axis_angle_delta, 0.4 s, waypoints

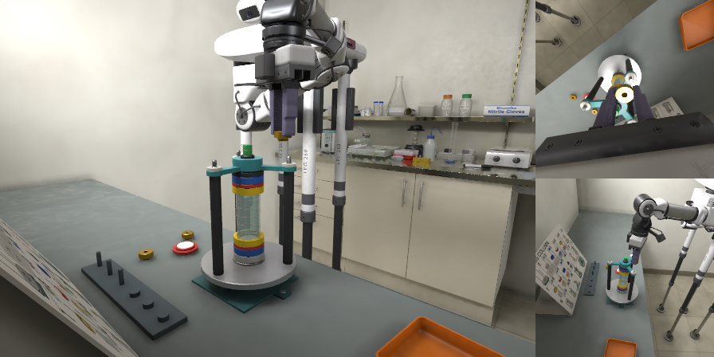R 652 427 279, 1 0 -100, 40 92 0, 27. Base. Camera 1077 737 302, -76 -61 -20, -63 78 0

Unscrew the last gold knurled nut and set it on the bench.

position: -2.5 -9.7 1.0; rotation: 0.00 0.00 -1.00 29.0; gripper: 1.9
